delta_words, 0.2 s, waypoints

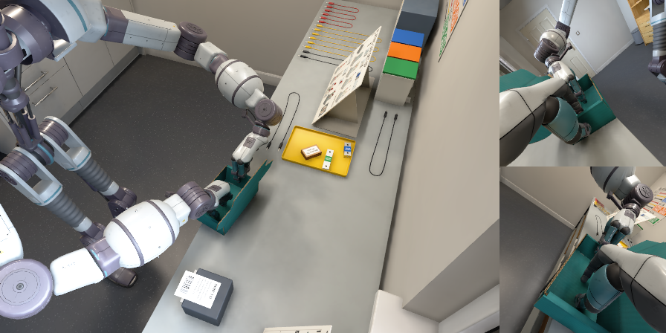R -118 1074 655, 7 100 -1, 49 -2 87, 16, tips 21 33 153, 23 83 155, 9 54 93. L -42 1051 773, -8 95 -29, 53 29 80, 4, tips 24 -41 152, 24 -74 154, 9 -56 79. Base. Camera 1878, -1 79 61, 100 1 0

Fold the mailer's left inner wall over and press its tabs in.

R left 5 down 15 tipaway 1 open 2t509497501i500500500m500500500 L down 4 near 4 tipaway 5 tipright 2 open 1t499500500i500498500m500500500 B500500500
